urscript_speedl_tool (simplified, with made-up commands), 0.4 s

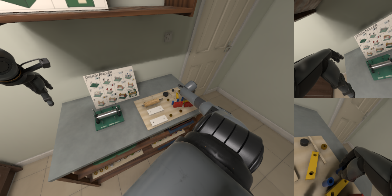R 387 665 679, -1 100 1, 66 0 75, 7, tips 16 35 124, 24 58 125, 6 59 124, -13 40 62. L -409 283 296, 0 100 0, 66 0 -75, 96, tips 17 13 122, 29 -106 123, 6 -107 125, -18 -107 121. Base. Head -41 45. Camera 713, 0 71 70, 100 0 0

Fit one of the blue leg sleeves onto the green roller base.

right: speedl(in_tool([0.001, 0.001, -0.005, 0.00, 0.00, 0.00]), a=5)
right: rq_move(255)
right: set_thumb([0.000, 0.000, 0.000])
right: set_index([0.000, 0.000, 0.000])
right: set_middle([0.000, 0.000, 0.000])
right: set_ring([0.000, 0.003, -0.008])
left: speedl(in_tool([0.000, 0.000, 0.000, 0.00, 0.00, 0.00]), a=5)
left: rq_move(0)
left: set_thumb([0.000, 0.000, 0.000])
left: set_index([0.000, 0.000, 0.000])
left: set_middle([0.000, 0.000, 0.000])
left: set_ring([0.000, 0.000, 0.000])
set_base([0.000, 0.000, 0.000])
set_head([0.00, 0.00])
